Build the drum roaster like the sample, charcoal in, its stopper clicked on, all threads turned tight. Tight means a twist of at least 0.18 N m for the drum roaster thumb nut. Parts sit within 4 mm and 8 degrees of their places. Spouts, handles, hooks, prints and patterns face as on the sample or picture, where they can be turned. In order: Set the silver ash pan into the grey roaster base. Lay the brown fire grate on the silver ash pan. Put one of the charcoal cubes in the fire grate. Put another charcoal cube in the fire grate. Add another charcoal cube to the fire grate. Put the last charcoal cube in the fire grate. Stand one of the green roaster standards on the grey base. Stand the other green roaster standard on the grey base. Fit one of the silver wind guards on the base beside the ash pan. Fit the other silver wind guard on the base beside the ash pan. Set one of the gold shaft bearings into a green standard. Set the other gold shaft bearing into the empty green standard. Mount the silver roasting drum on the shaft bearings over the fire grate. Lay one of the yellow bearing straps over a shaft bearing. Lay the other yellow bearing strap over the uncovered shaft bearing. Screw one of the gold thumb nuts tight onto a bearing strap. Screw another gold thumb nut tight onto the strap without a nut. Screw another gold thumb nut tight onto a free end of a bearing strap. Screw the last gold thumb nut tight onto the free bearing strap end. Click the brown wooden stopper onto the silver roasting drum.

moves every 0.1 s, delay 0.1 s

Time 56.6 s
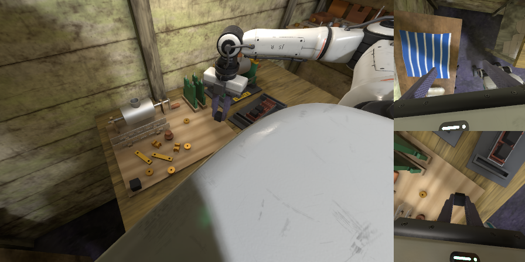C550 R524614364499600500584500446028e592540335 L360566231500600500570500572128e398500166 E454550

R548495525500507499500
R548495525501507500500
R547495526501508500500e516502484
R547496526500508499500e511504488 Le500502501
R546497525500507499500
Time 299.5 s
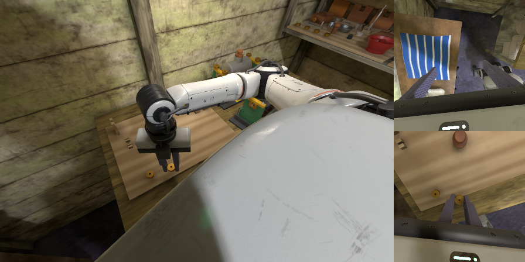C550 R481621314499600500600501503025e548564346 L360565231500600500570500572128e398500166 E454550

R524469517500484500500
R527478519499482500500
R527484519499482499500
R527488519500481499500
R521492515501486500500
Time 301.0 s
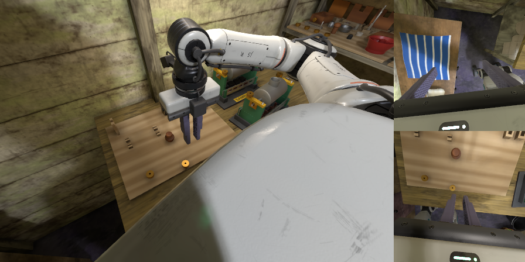C550 R497601325500600500586500552030e566551347 L360565231500600500570500572128e398500166 E454550

R491514495500484500500
R492520494500485500500
R492528494500486500500
R494536496500488500500
R496540497500492501500
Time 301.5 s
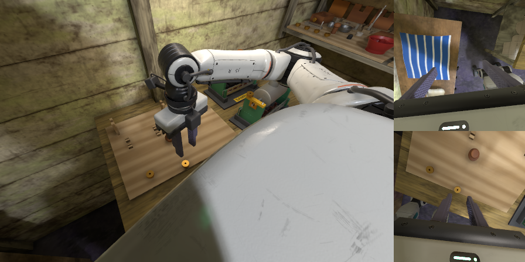C550 R492611322500600500567500574042e561557347 L360565231500600500570500572128e398500166 E454550

R498534498500495501500
R499524500
R499512500
hold
hold
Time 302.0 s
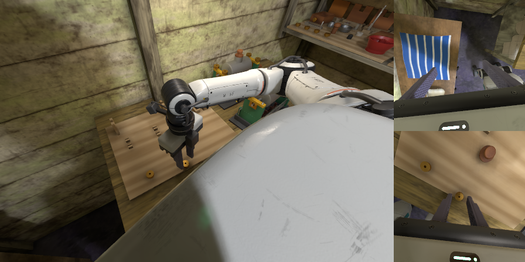C550 R491626321500600500560500580042e562563345 L360565231500600500570500572128e398500166 E454550

hold
hold
R500506500
R500512501
R500514501
R500512500
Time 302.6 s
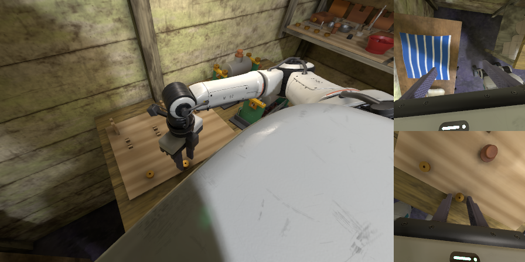C550 R491629321500600500560500580042e562563345 L360565231500600500570500572128e398500166 E454550

R500507500
hold
R501501500
R501500500501500500478
R500500500
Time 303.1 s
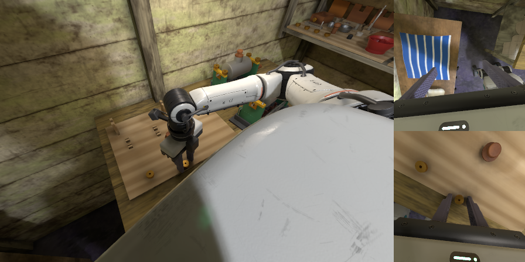C550 R491632321500600500560500580042e563565344 L360565231500600500570500572128e398500166 E454550

hold
hold
R500500500
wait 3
R500498500
R500486500
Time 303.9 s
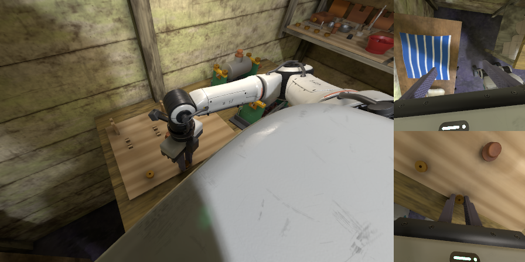C550 R491632321500600501560500580025e562565344 L360565231500600500570500572128e398500166 E454550

R500472500
R500460500
R501452501
R509451506499496499500
R518454512499491499500
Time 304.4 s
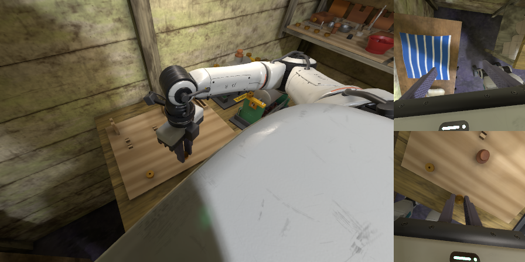C550 R491616322499600501560500580025e561559346 L360565231500600500570500572128e398500166 E454550

R526463518500487500500
R532472522500484500500
R535480525500482499500
R535485525500482499500
R535488525500482499500
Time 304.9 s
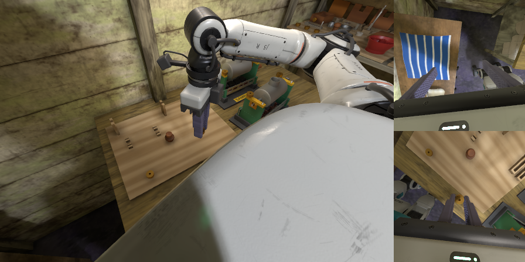C550 R505597332499600500538500592025e578547343 L360565231500600500570500572128e398500166 E454550

R535490525500482499500
R535492525500482500500
R536493525500482500500
R536492525500482499500
R535492526501481499500
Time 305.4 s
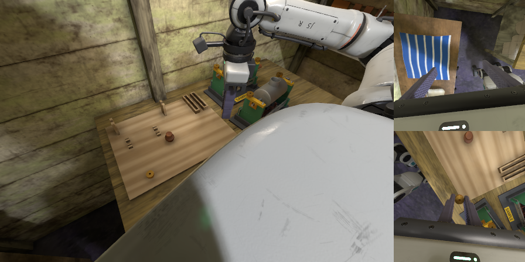C550 R525592345500600500506500600025e598537331 L360565231500600500570500572128e398500166 E454550

R535492525501481500500e519490479
R535492525500482500500
R535492525500482500500
R536493525500481499500
R535493525501481499500
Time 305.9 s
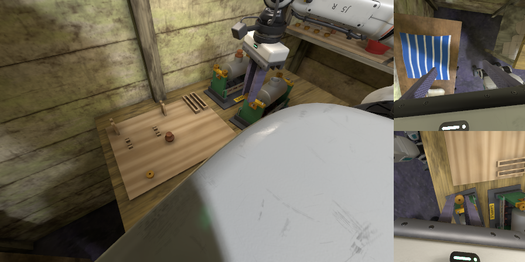C550 R544587359499600500472500596025e608532320 L360565231500600500570500572128e398500166 E454550

R535492525501482499500
R536492525500482499500
R535492525500481500500
R535492526501481500500
R535492526501482499500e499503502
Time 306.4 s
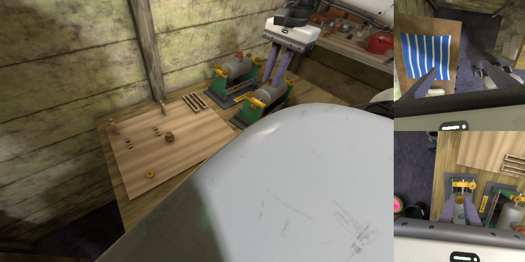C550 R564583373499600499440500580025e610529315 L360565231500600500570500572128e398500166 E454550

R535492525501482499500e497504505
R535493525500482499500e496505506
R535495525500482499500
R535498525501481499500
R534505525501481499500
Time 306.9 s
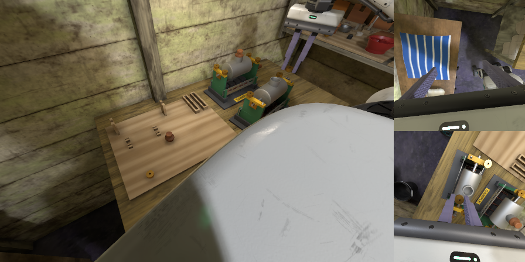C550 R584579386499600499417500556025e608531318 L360565231500600500570500572128e398500166 E454550

R532511524501483499500
R522518517501489499500
R511520509501494499500
R504513504
hold
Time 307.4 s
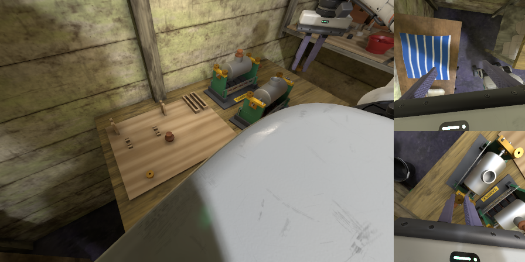C550 R597586396500600500406500534025e605532322 L360565231500600500570500572128e398500166 E454550

hold
hold
hold
R499509501
R498518501
R498520501499500501500
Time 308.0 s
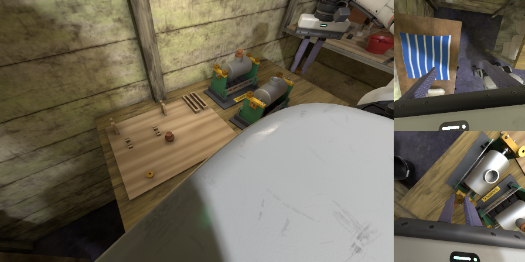C550 R598588397500600501406500533025e605532322 L360565231500600500570500572128e398500166 E454550

R500516501
R500511500
R500508500
R500506500
R500505500
